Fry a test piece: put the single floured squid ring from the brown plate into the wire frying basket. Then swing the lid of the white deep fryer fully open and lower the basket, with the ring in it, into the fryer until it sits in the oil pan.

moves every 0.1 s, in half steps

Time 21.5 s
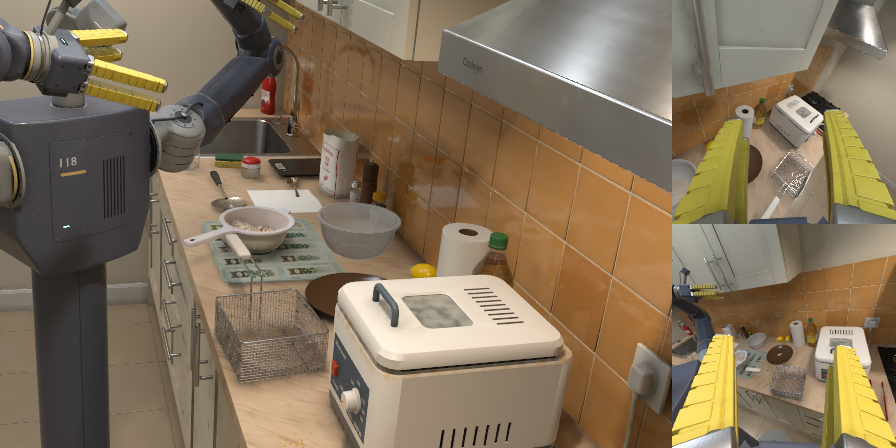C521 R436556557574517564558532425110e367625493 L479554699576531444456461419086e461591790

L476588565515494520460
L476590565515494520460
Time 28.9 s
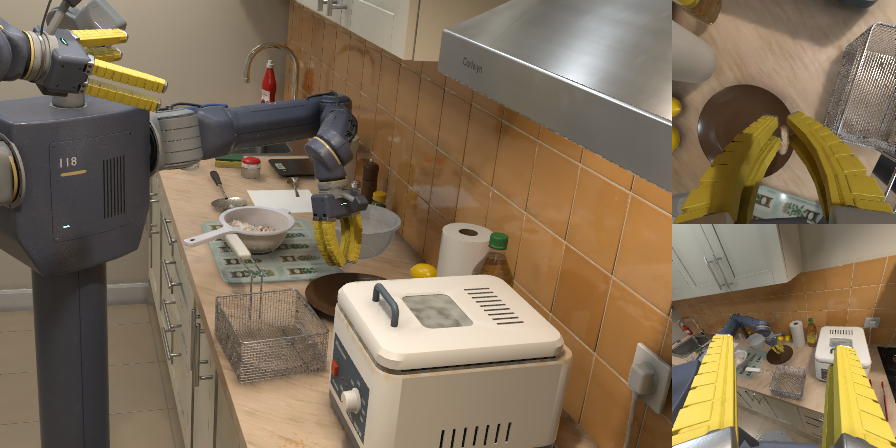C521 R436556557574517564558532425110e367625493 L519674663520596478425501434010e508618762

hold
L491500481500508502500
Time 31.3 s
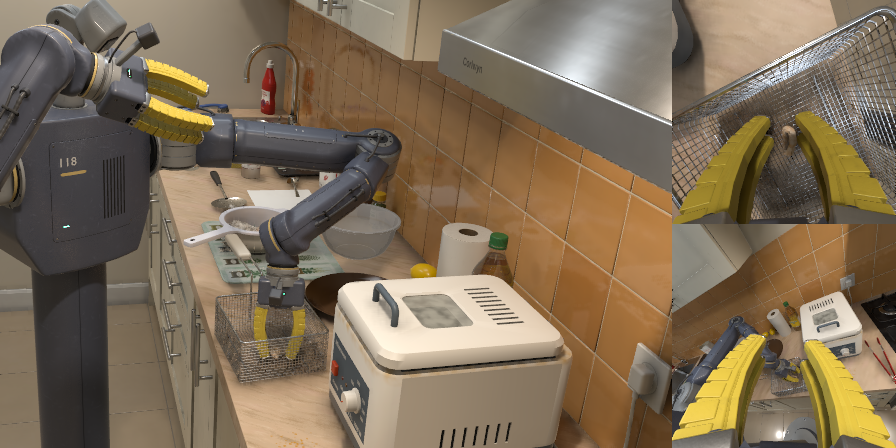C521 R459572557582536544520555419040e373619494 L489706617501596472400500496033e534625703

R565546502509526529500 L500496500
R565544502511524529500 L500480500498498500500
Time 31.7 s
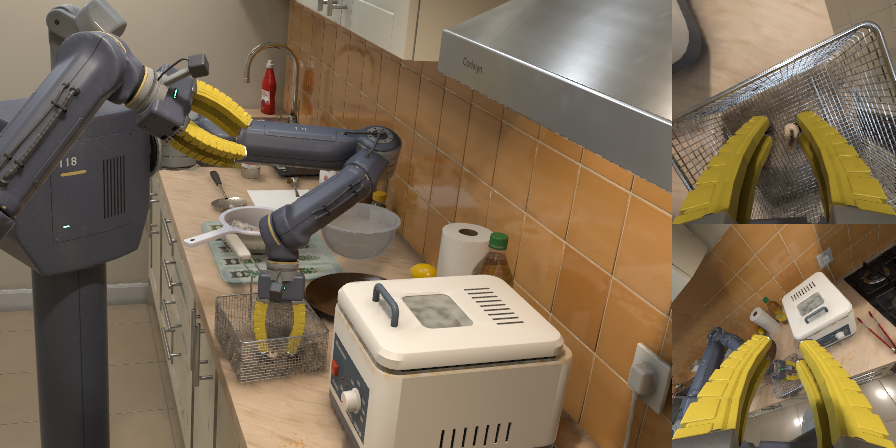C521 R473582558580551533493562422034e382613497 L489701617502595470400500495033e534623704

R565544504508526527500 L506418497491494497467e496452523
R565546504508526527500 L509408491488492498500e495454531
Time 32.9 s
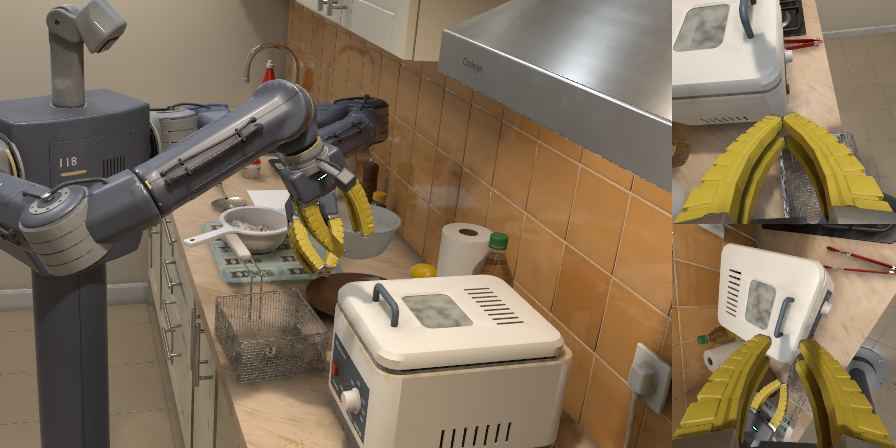C521 R519620561547588512421547460034e420606521 L509654607525569432406500466000e528612727

R564562508507522521500 L539472492478486491500
R548548506506516515500 L530480495485490492500
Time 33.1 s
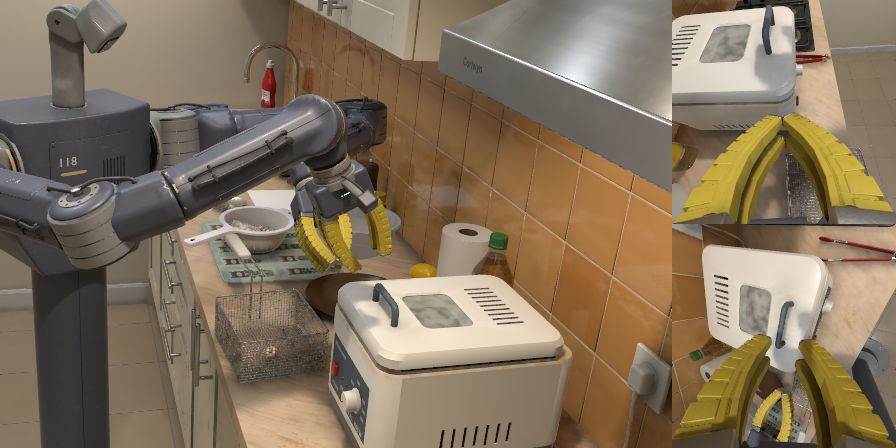C521 R526627561540591511415541468034e427606528 L514651607530562428408500461000e528613729

R531532503504510512500 L520484497489492496500
R514514500 L508492499493496497500
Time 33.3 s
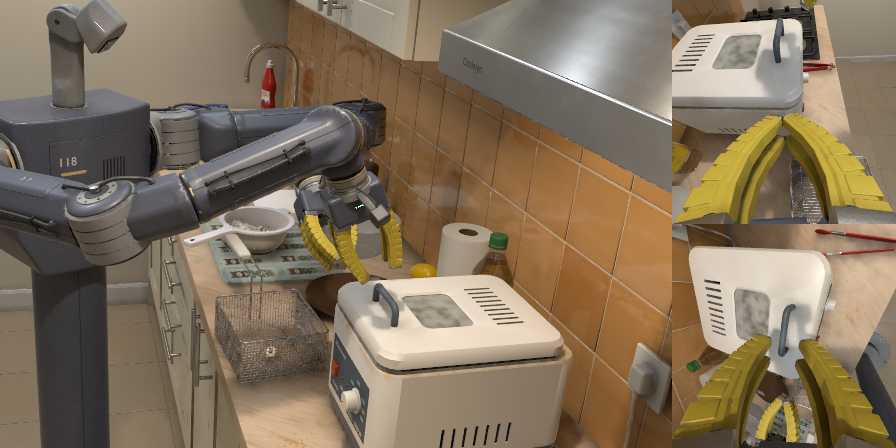C521 R529631562536593511411538473034e430606532 L516649606534559426409500458000e528614730

R504504501500502500500
hold
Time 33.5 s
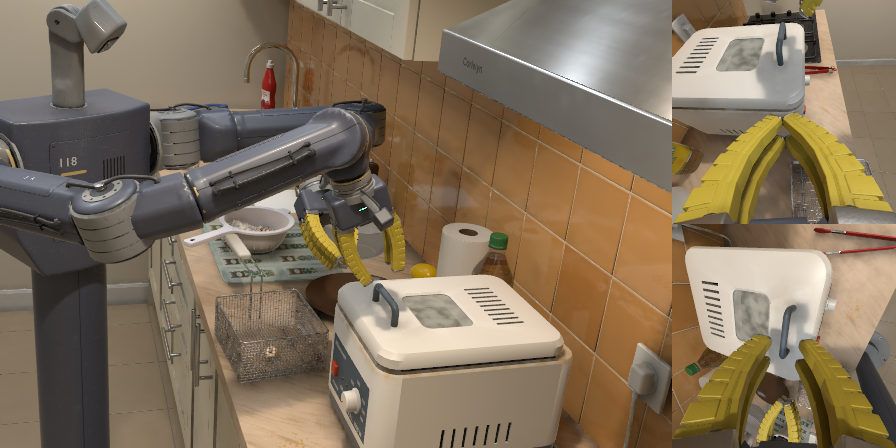C521 R530631562536593511411537473034e431606533 L516649606534558426409500458000e527614730

hold
R509520503e507520505
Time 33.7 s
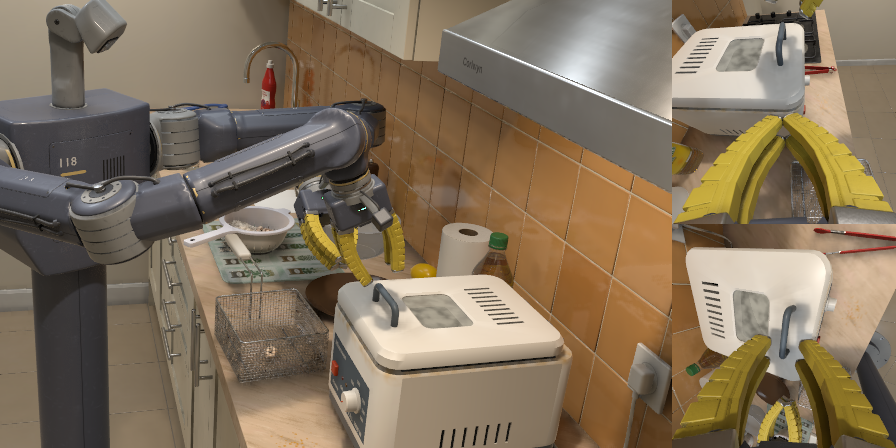C521 R530631562536593511411538473034e431606533 L516649606534558426409500458000e527614730

R515542506
R520554509
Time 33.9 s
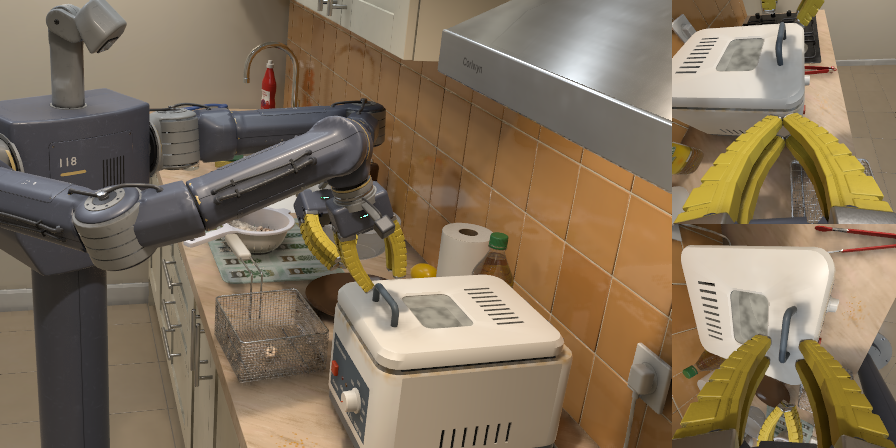C521 R531635562536593511411538473034e432610533 L516649606535558426409500458000e527614730

R520550509
R517542505
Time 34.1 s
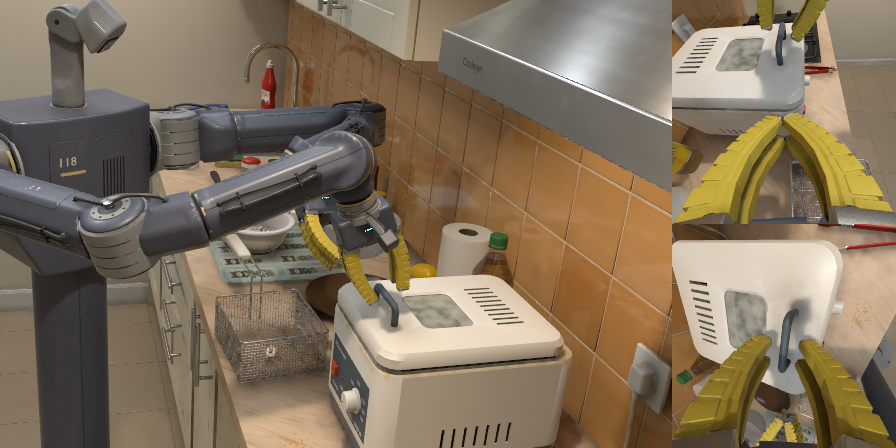C521 R533641563536593511411537473034e433613535 L516649606534558426409500458000e527614730

R512532502
R506516501
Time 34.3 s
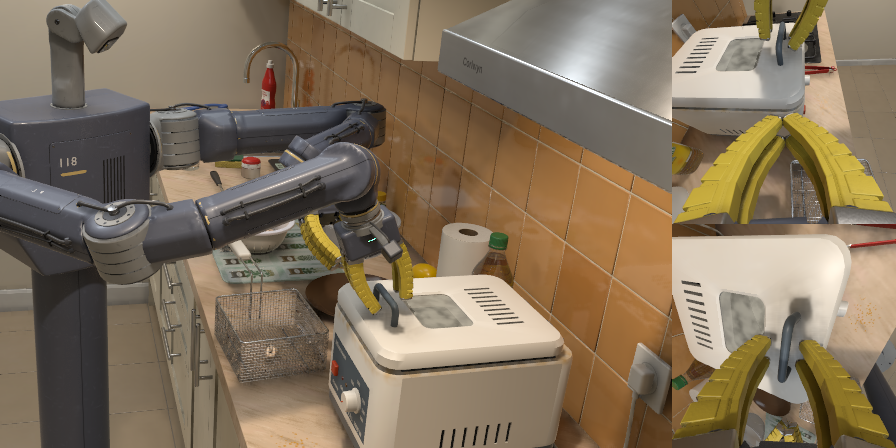C521 R535645564536593511411537473034e434615536 L516649606534558426409500458000e527614730

hold
R500500502
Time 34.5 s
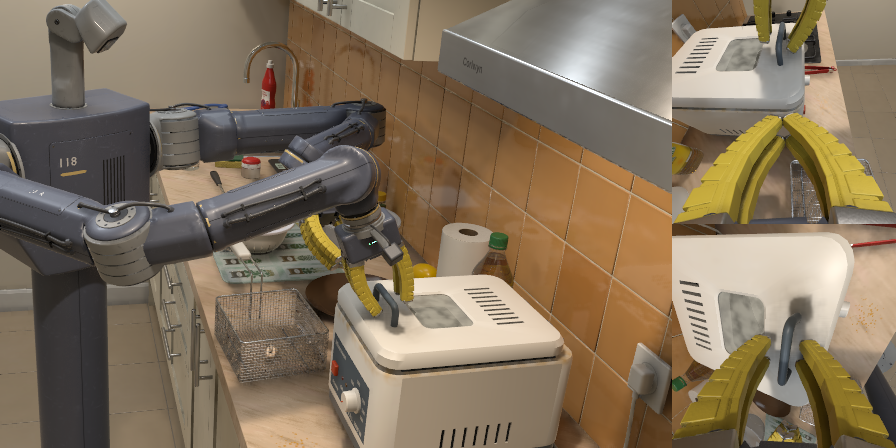C521 R535645564536593511411538473034e434616536 L516649606534558426409500458000e527614730

R500500500500500500465
hold
R500500500
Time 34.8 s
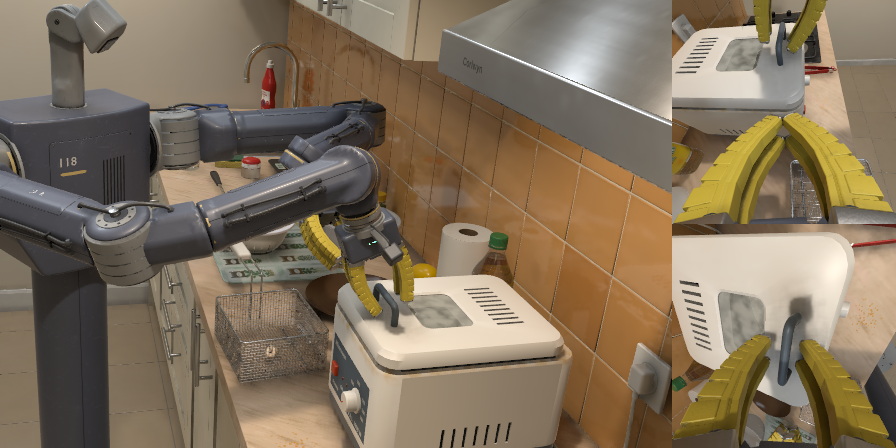C521 R535645564536593511411538473033e434616536 L516649606534558426409500458000e527614730

hold
hold
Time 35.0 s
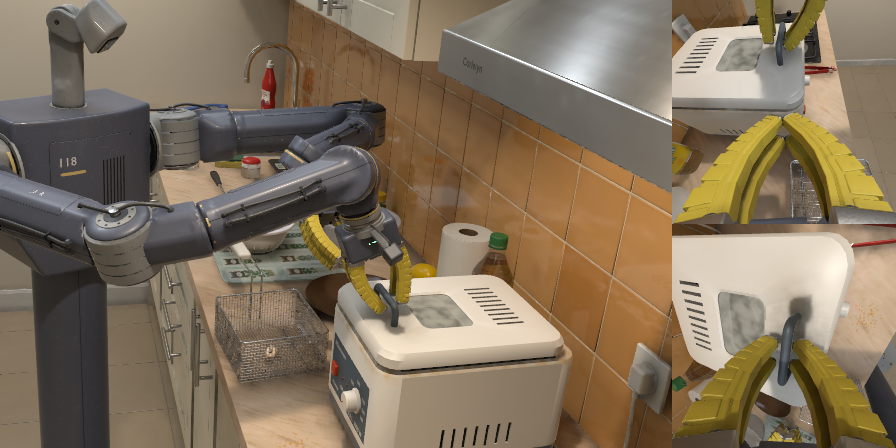C521 R535645564536593511411538473011e434616536 L516649606534558426409500458000e527614730

hold
hold
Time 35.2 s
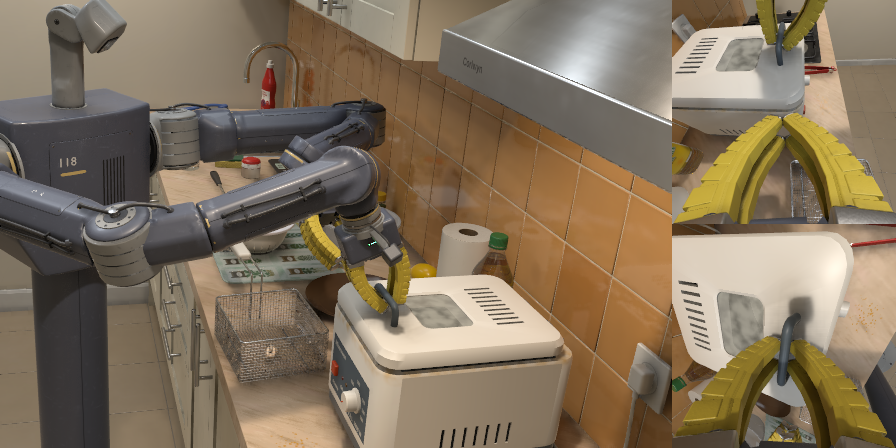C521 R535646564536593511411537474008e434616536 L516649606534558426409500458000e527614730

hold
R504488501502500498500
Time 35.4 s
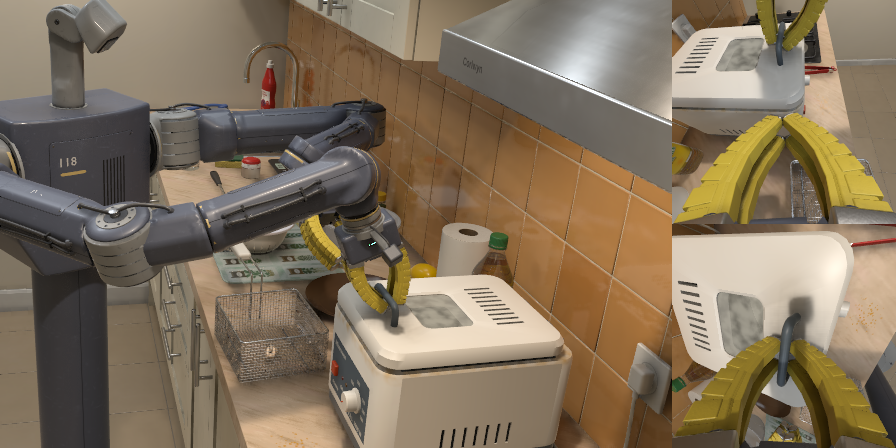C521 R535646564536593511411537474007e434616536 L516649606534558426409500458000e527614730

R511470504501500494500
R519444507502500488500
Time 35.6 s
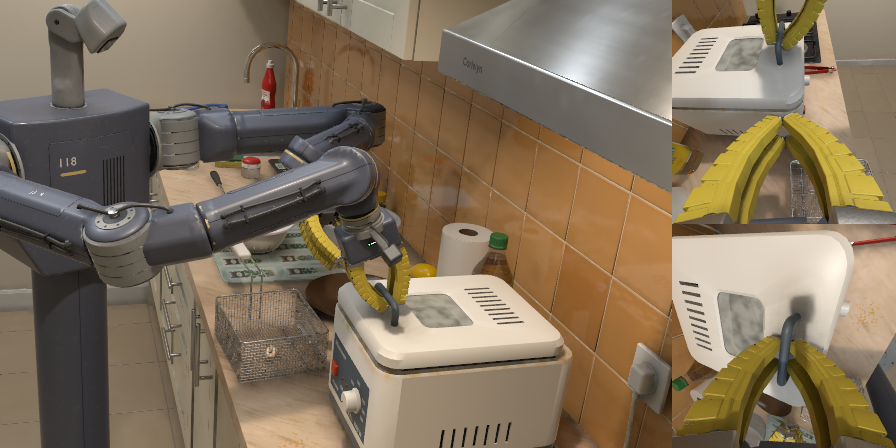C521 R535645564537592512411539475007e434616536 L516649606534558426409500458000e527614730

R530422509504498485500 L502500500
R526422508504500485500
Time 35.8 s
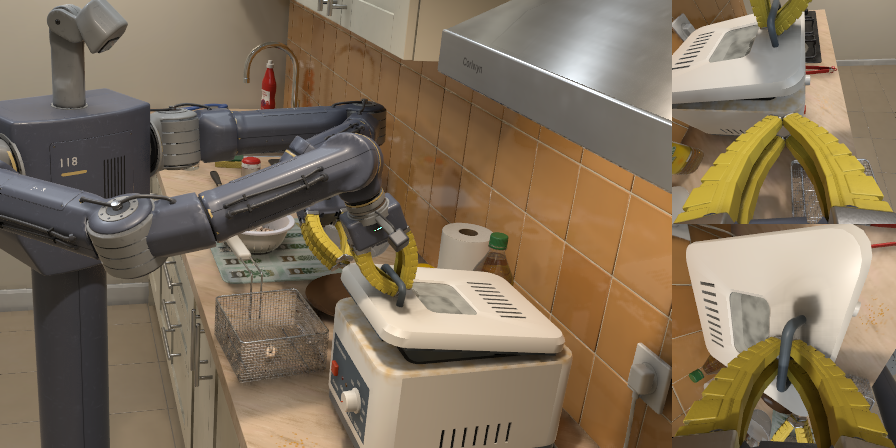C521 R539637565542590513414544474000e435612537 L517649606535558426409500458000e527614730

R530420507503500483500
R534422509504500485500 L505498491
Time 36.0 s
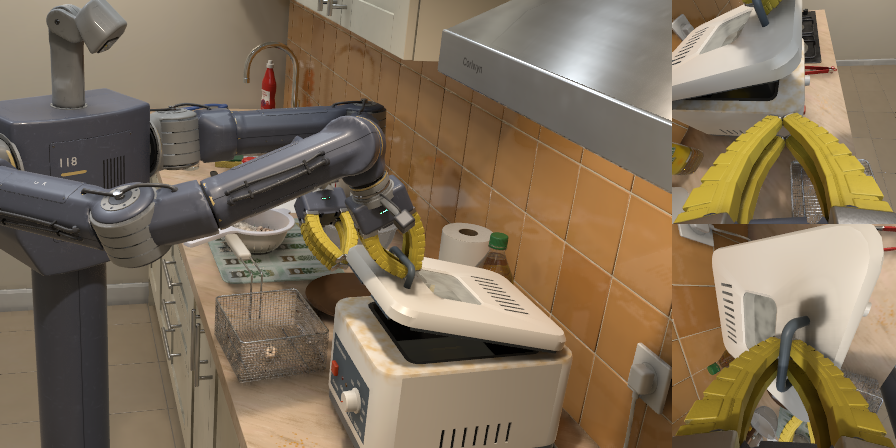C521 R542629566547587514416549475000e436609540 L517649606534558426409500458000e528614730

R534426509504500485500 L516494471
R532436507504500485500 L526492449e515486453
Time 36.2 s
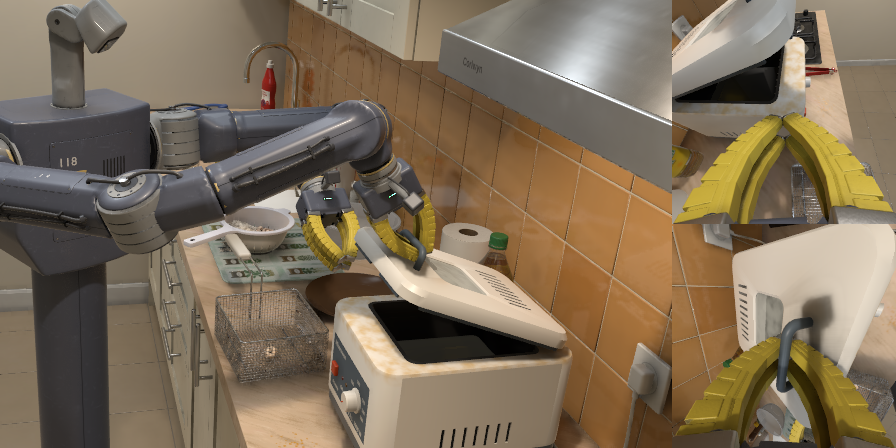C521 R546622567551585516419553476000e438605543 L518648603534558426409500458000e528614728

R523452504502500489500 L536488431e518484438
R512468502501500494500 L535484428e518486434
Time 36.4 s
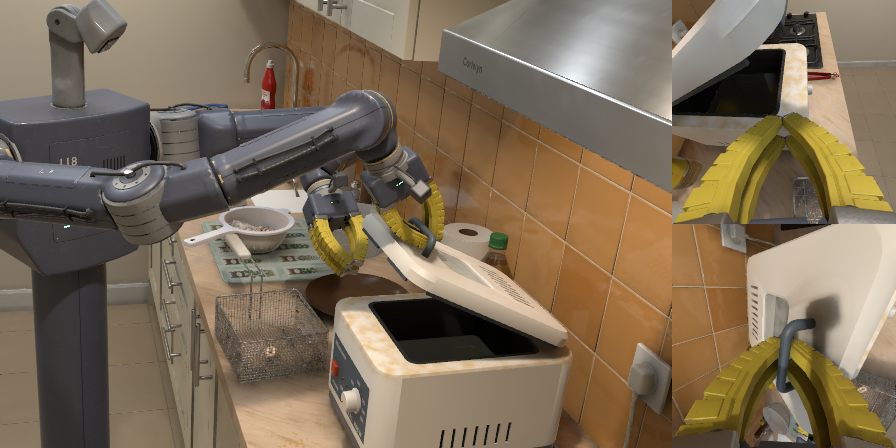C521 R549617568554583517421556477000e439603546 L522647596534558426409500458000e530612721

L530480434e514488439
L520478446e510488450
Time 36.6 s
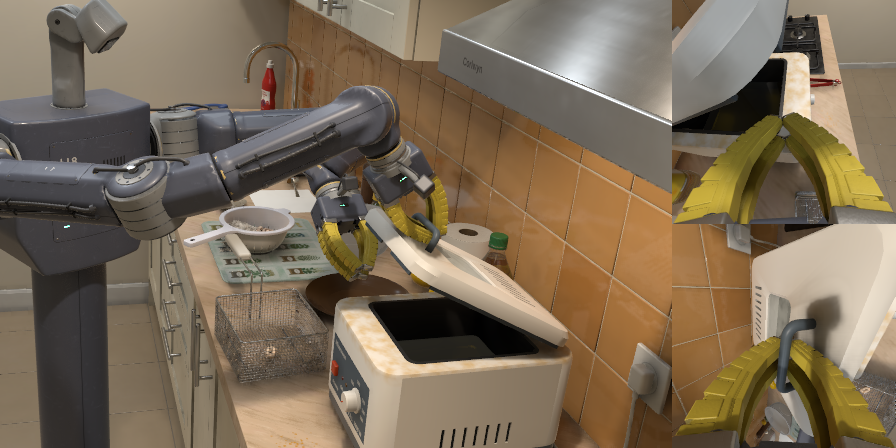C521 R550616569554582517421557477000e440602547 L525645589534558426409500458000e532611714

R495490497500500498500 L513480457e506490461
L508488472e504492475
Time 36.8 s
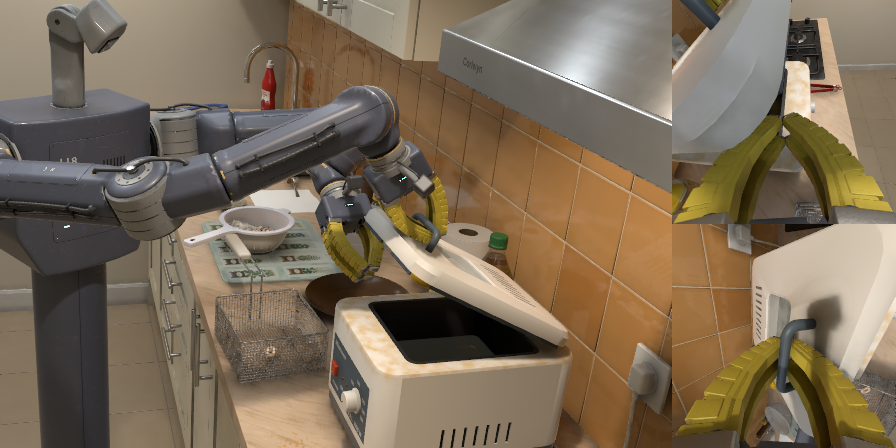C521 R550616569554582517421557477000e440602547 L527643584534558426409500458000e533610710

R495492497 L502494489
hold
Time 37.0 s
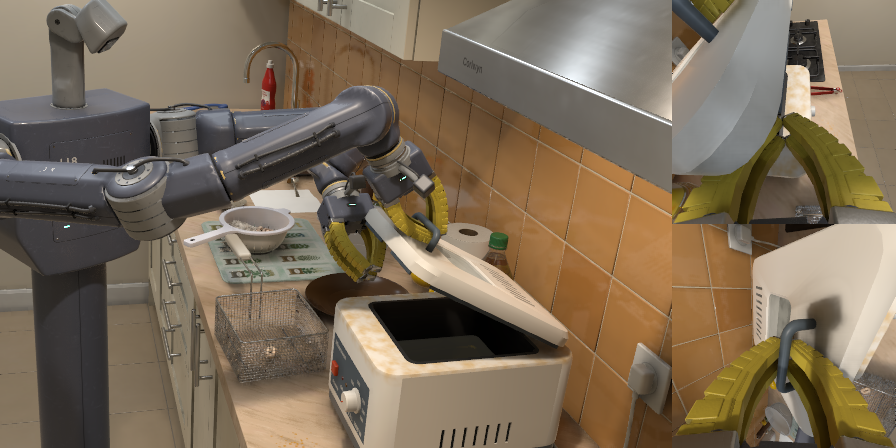C521 R550616569555582517421557477000e440602547 L528643582534558426409500458000e533609708

hold
hold
